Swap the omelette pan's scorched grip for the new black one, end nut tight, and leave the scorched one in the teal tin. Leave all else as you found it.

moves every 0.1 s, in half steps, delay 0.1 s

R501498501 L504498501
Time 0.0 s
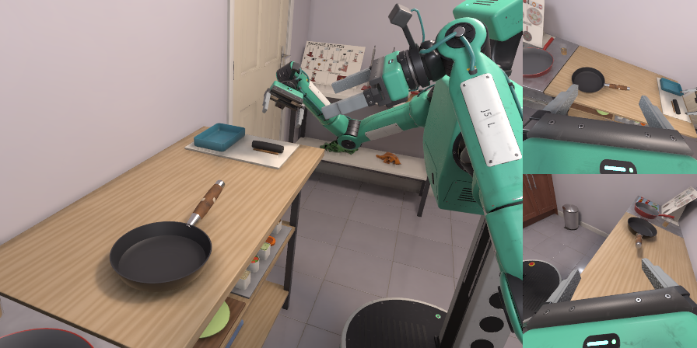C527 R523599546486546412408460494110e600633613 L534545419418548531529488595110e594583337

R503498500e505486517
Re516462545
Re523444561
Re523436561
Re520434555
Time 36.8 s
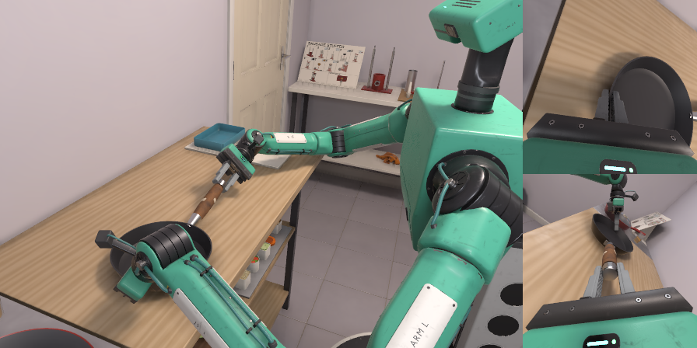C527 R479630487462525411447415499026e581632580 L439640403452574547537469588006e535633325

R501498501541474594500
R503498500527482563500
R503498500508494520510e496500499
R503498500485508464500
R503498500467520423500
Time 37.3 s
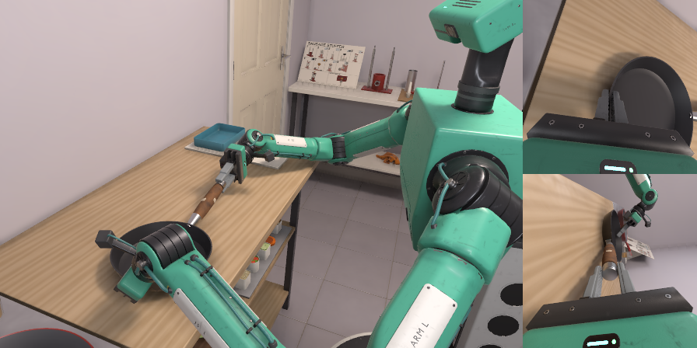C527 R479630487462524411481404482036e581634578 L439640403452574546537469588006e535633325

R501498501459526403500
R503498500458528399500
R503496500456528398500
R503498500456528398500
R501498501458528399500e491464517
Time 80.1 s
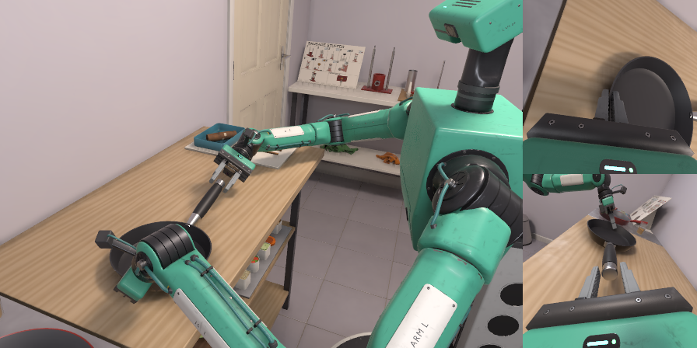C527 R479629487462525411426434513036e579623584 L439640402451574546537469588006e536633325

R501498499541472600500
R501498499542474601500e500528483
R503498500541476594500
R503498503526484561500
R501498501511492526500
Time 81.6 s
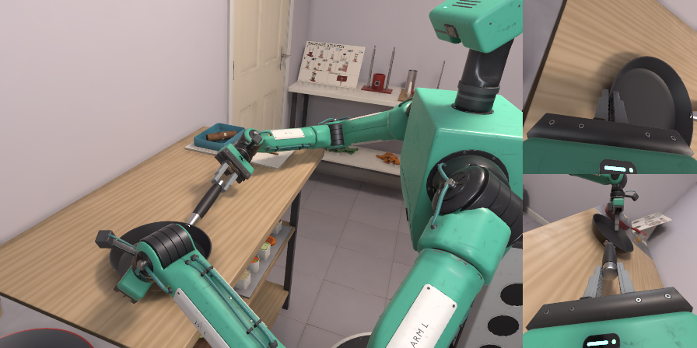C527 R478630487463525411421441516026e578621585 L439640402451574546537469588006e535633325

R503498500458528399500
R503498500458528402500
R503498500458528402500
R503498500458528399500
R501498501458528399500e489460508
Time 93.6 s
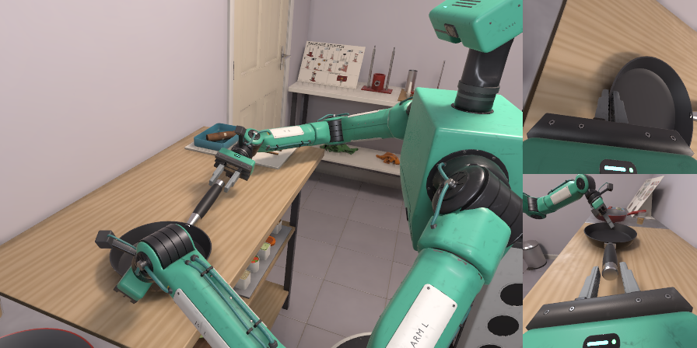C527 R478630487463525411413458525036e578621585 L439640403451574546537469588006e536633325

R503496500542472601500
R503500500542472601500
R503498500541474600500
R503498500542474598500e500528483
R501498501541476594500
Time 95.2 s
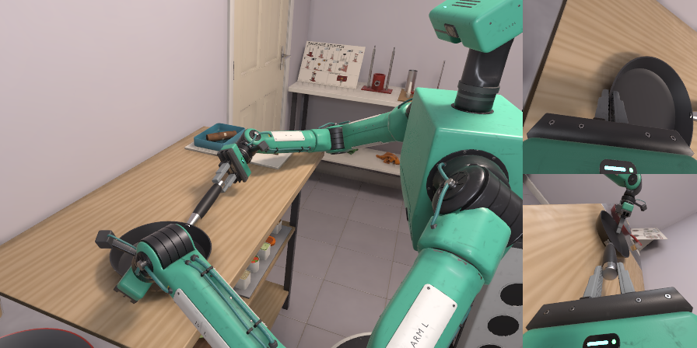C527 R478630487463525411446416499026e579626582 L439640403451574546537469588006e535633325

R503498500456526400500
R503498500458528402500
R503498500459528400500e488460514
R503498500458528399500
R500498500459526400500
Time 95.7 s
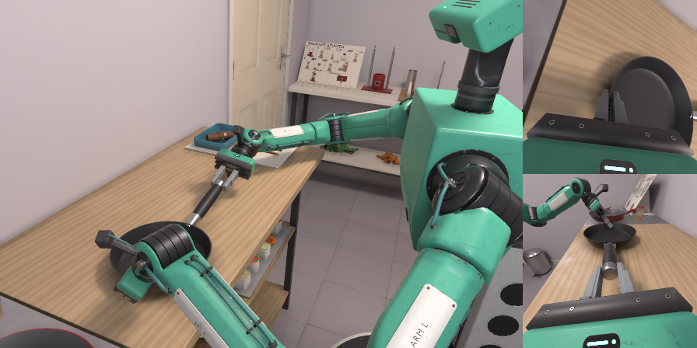C527 R478630487463525411408505540026e577616587 L439640403451574546537469588006e535633325

R500498500459526400500
R501498499459526400500e486456508
R503498500458528399500
R503498500459528400500
R503498500459526400500
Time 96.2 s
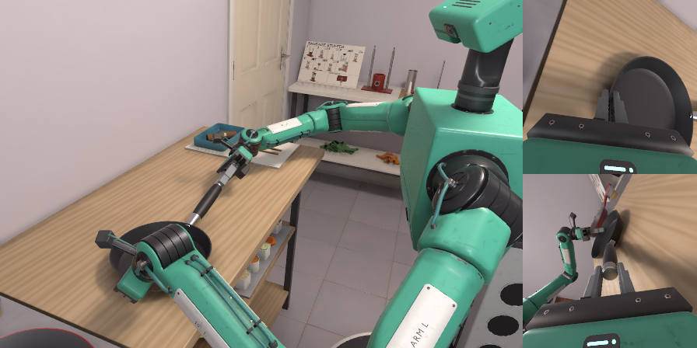C527 R478630487463525411464585538026e575605589 L439640402451574546537469588006e535633325

R501498499459528400500
R501498499459528400500
R501498499459528400500
R501498499460526408500
R501498499474516439500
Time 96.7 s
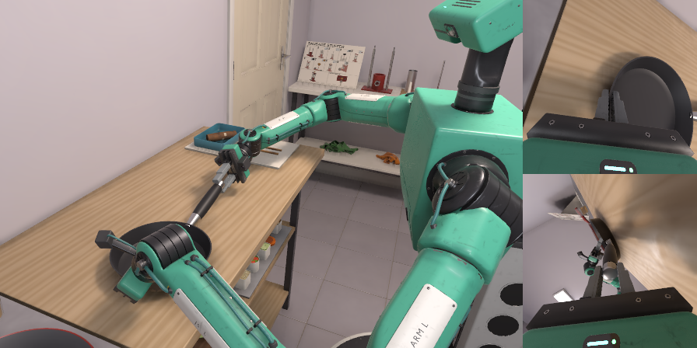C527 R478630487462525411552585502026e572595590 L439640402451574546537469588006e535633325

R501498499492504483510
R503498500515490536500
R503500500533480577500e506530497
R503498500541474597500
R503498500542472601500
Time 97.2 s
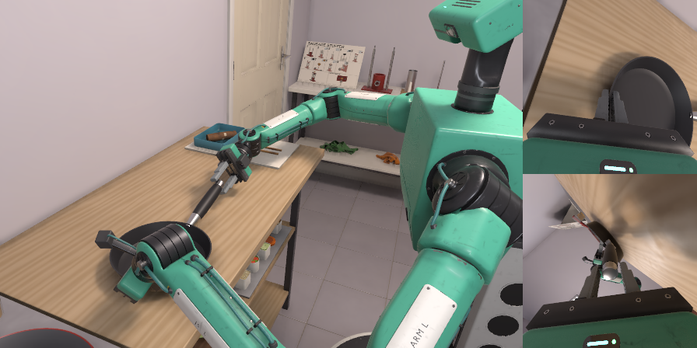C527 R478630487462525411537592510036e573598590 L439640402451574546537469588006e536633325

R501498501541472600500
R501498501541474600500
R503498500541474600500e506538492
R503498500542472601500
R503498500542472601500
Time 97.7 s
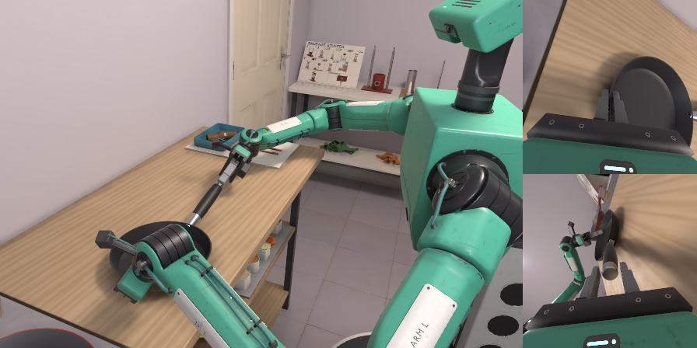C527 R478630487463525411447574542036e576609588 L439640402451574546537469588006e535633325

R501498501541474600500
R503498500541474600500
R503498500541472600500
R503498500544472600500e503536483
R501498501544474600500
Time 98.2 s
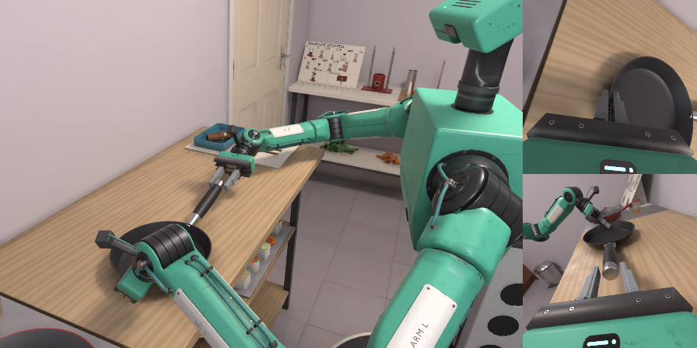C527 R478630487463525410407486535036e578620585 L439640402451574546537469588006e536633325

R501498499541472600500
R503500500541472600500e502534482
R501498501541472600500
R503496500542474601500
R503498500542474601500
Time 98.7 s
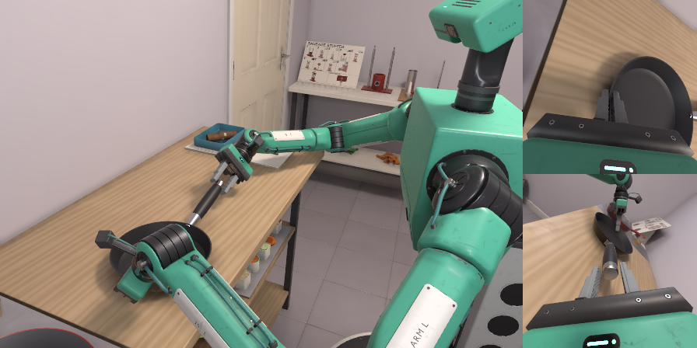C527 R478630487463525411453412495036e579628581 L439640402451574546537469588006e536633325

R501498501538474594500
R503498500525482560500
R503498500508496517481
R501498501486510466500e496484510
R501498501468520427500
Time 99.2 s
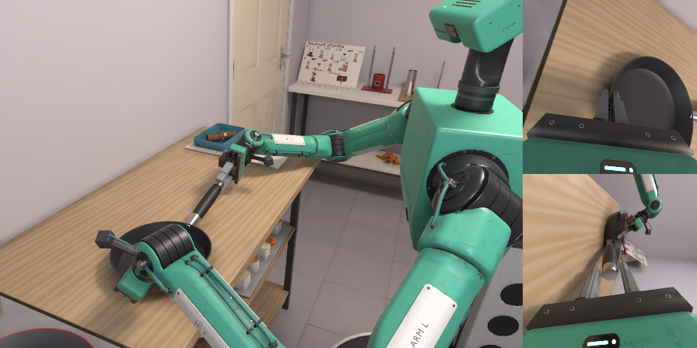C527 R478630487462525411503404472026e580631579 L439640402451574546537469588006e536633325

R501498501460524408500
R503498500459526403500
R503498500459526403500
R503498500460526405500
R503498500460526405500e491466514
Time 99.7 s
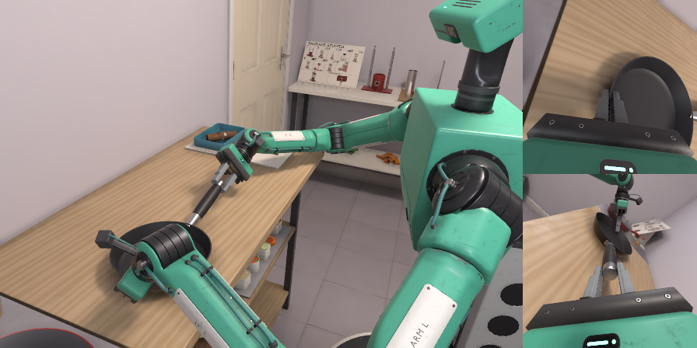C527 R478630487463525411428432511026e579624583 L439640403451574546537469588006e535633325

R503500500459526403500
R503500500459526403500
R503500500460526405500e490462513
R503498500460526405500
R503498500459526403500
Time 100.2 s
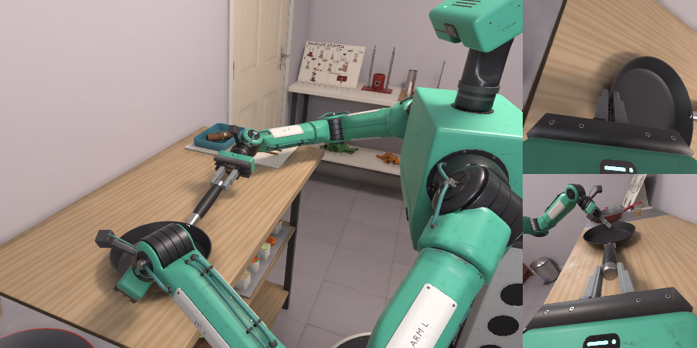C527 R478630487463524410411517542026e577615587 L439640403451574546537470588006e535633325

R503500500459526403500
R501498499459526403500
R501498499460526402500
R501498499459526400500
R501498499458526402500e486456505
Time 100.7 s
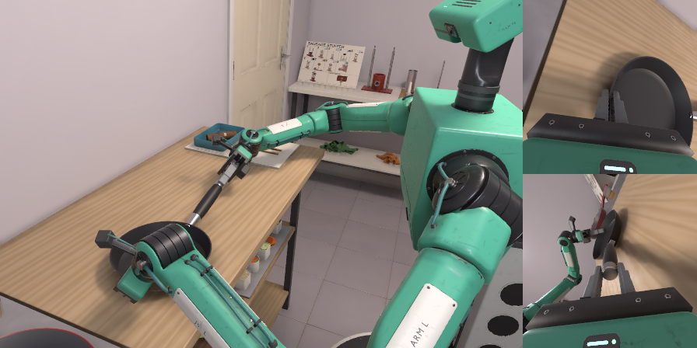C527 R478630487463525411470588537027e575605589 L439640402451574546537469588006e536633325

R503498500459528403500
R501498501460526402500
R500498500460524408500
R500500500474516439500
R503498500489508474500
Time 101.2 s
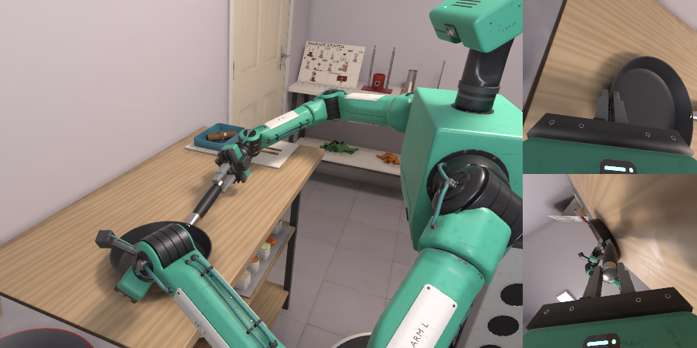C527 R478630487463524411552585501027e572595590 L439640402451574546537469588006e535633325

hold
R503498500
hold
hold
R503498500490506479500
R503498500484510460500
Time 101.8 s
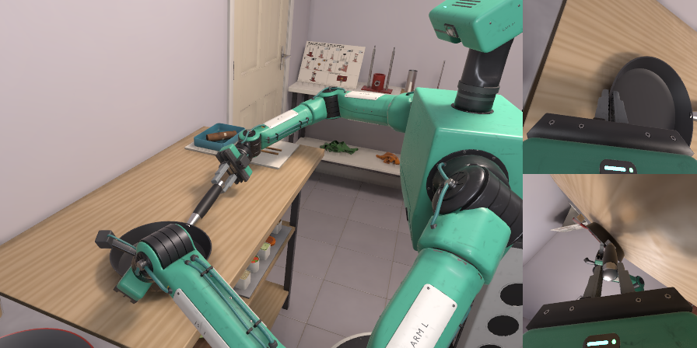C527 R478630487462524411560580496026e572595590 L439640403451574546537469588006e535633325

R503498500488508467500
R501498501495504486500
hold
hold
R501498501500500500510
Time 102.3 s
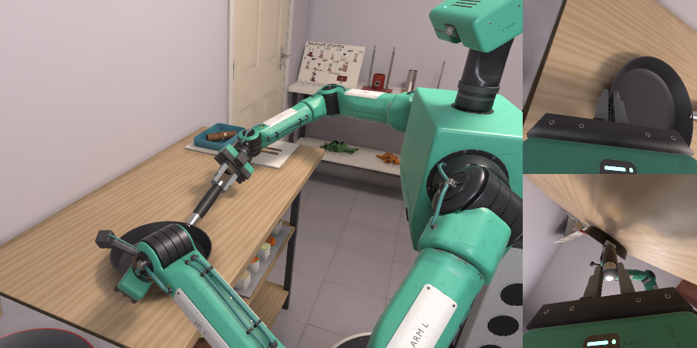C527 R478630487463525411571570490026e571593590 L439640403451574546537469588006e535633325

hold
hold
hold
R503498500508494520500
R501498499523484558500
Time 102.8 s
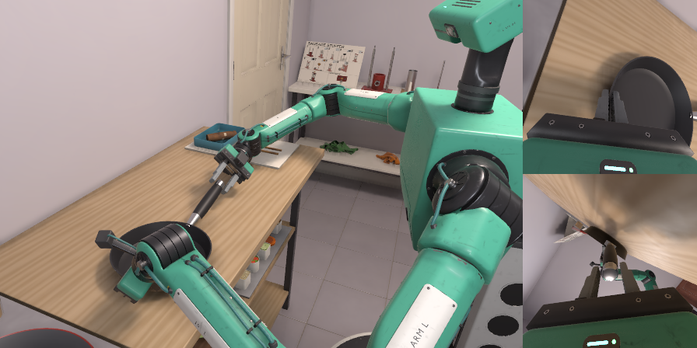C527 R478630487463525411568573492036e571593590 L439640403451574546537469588006e535633325

R503500500537476587500
R503498500541474597500
R503496500531480575500
R503498500515490538500
hold
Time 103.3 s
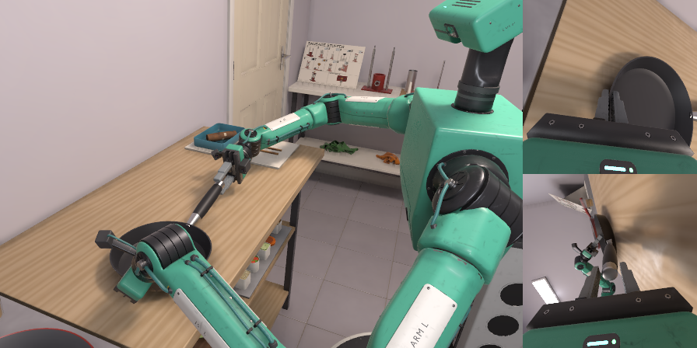C527 R478630487463525411509597523036e574601590 L439640403451574546537469588006e535633325

hold
R501498501500500500481
hold
hold
hold
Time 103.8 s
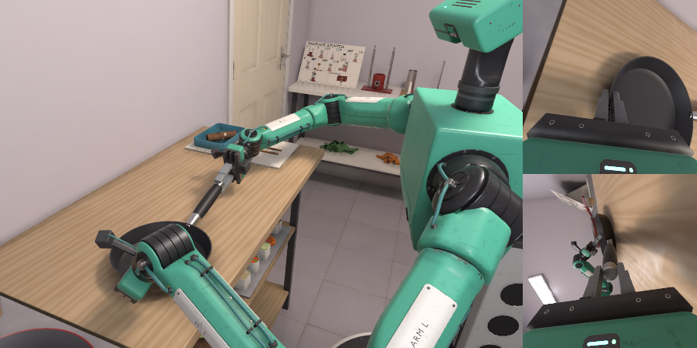C527 R478630487463525411508597524026e574601590 L439640403451574546537469588006e535633325

R501498499492506480500
R501498499475516443500
R501498499463524413500
R503498500459526403500
R503498500466522422500
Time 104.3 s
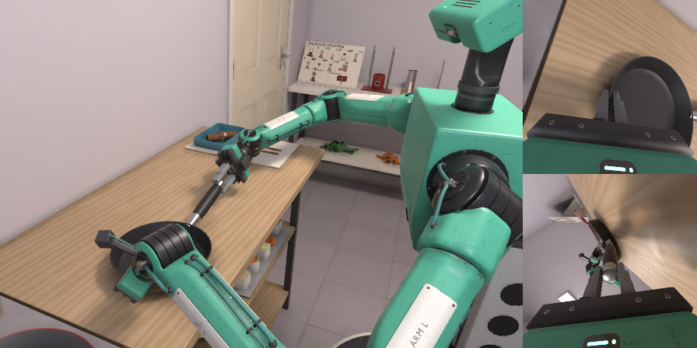C527 R478630487463525411557582499027e572596590 L439640403451574546537469588006e535633325

R503498500482512459500
R501500501495504486500
hold
hold
hold
R503498500500500500522 L503498500500500500522
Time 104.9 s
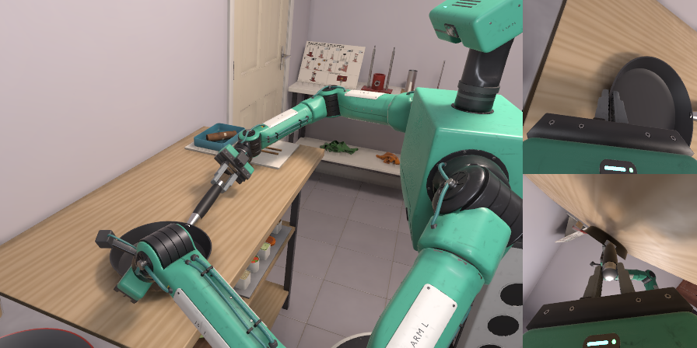C527 R478630487462525411571570489026e572594590 L439640403451574546537469588006e535633325

hold
hold
hold
R503496503 L504494499
R505496511 L507488496
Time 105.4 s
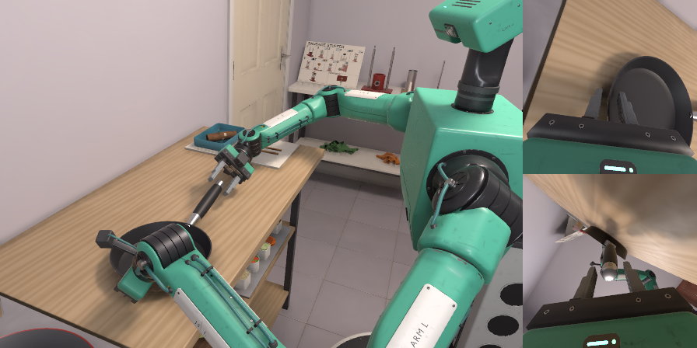C527 R478630487462525411571570489048e572594590 L440640402451574546537469588028e536633325

R511490523 L513478487
R518480536 L520466480
R522464543 L527450476
R522450546 L530438474
R521442544 L532434472
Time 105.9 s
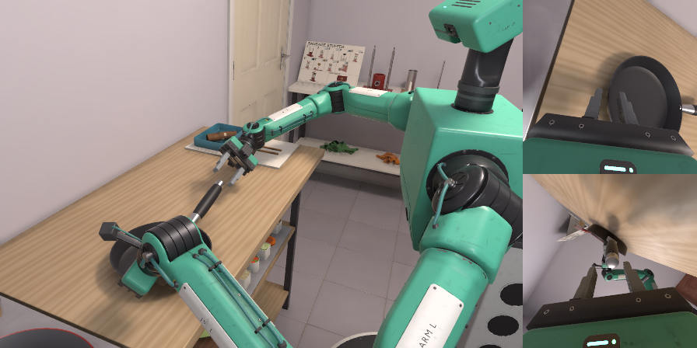C527 R482623496462525411571570489048e579589595 L445630398451574546537469588028e537628320

R519438540e528456517 L527436474
R517444531e525462514 L523446478501500499500
R511458523 L516460485
R507478513 L510478493
L504490499
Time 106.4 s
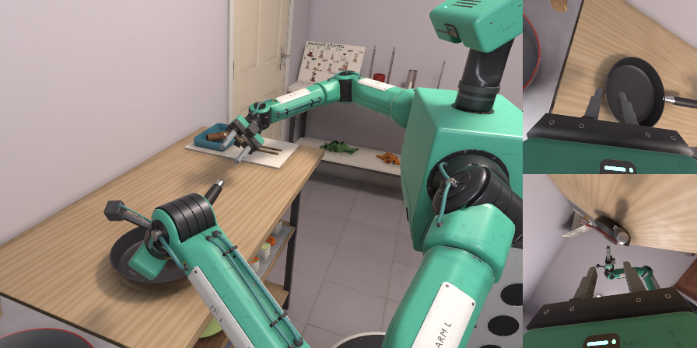C527 R485611503462525411571570489048e586581599 L450618393452574547537469588028e538622315

hold
hold
hold
hold
R503498500 L503498500
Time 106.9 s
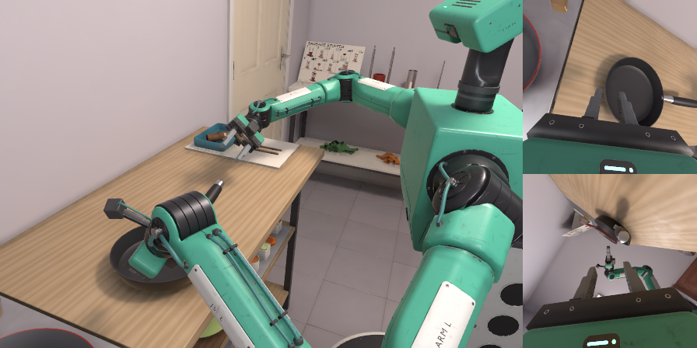C527 R485611503462525411571570489048e586582599 L450618393452574547537469588028e538622315

hold
hold
hold
hold
hold
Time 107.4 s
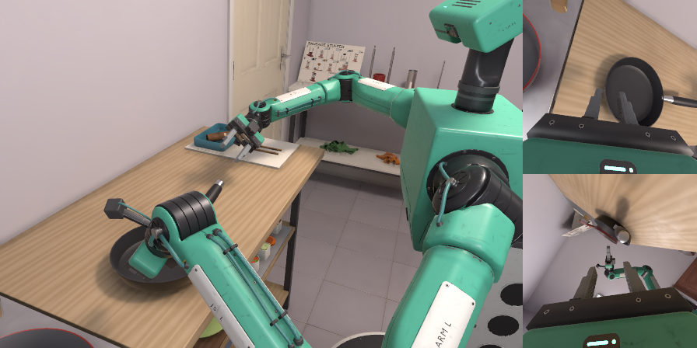C527 R485611503462525411571570489048e586582599 L450618393452574547537469588028e538622315

done
